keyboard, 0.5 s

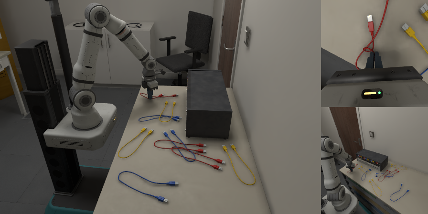R -71 723 1342, 0 100 8, 53 7 -84, 3. Base. Camera 745, -1 51 86, 100 1 0

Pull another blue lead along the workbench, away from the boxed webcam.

> x3
